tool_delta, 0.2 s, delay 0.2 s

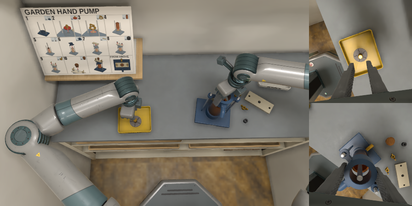R 287 908 362, 1 100 0, 85 0 52, 71. L -96 979 320, 0 100 0, 16 0 99, 32. Base. Camera 1916, 0 94 35, 100 0 0

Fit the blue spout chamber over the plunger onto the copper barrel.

R500499529500500500488 L500500500500500500500 B500500500
